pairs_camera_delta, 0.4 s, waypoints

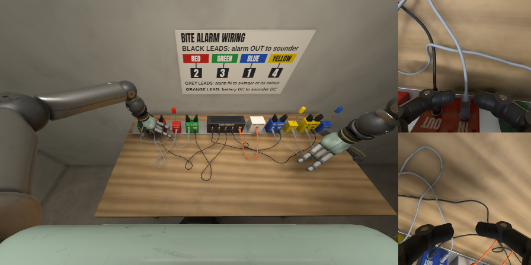R 515 95 609, -14 53 83, -76 48 -44, 24, tips 0 -22 129, 23 101 131, 0 20 131, -23 102 129. L -259 11 779, 11 58 81, -99 5 10, 21, tips 0 20 129, 23 -98 133, 0 -18 130, -23 -98 133. Base. Head 0 52. Camera 665, 0 -62 -79

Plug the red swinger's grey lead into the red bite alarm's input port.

R: position x=-1 y=+0 z=+0 rotation rx=-0.2 ry=+0.1 rz=+0.1 grip=+1 thumb thumb_x=+0 thumb_y=-1 thumb_z=+1 index index_x=+0 index_y=+3 index_z=-3 middle middle_x=+0 middle_y=+0 middle_z=+0 ring ring_x=+0 ring_y=+0 ring_z=+0 | L: position x=+0 y=+0 z=+1 rotation rx=+0.7 ry=-0.2 rz=-0.4 grip=+3 thumb thumb_x=+0 thumb_y=+1 thumb_z=+0 index index_x=+0 index_y=-2 index_z=-1 middle middle_x=+0 middle_y=-1 middle_z=+1 ring ring_x=+0 ring_y=-5 ring_z=-4 | base forward=+0 left=+0 turn_left=+0.0 | head pan=-0.2 tilt=+0.1
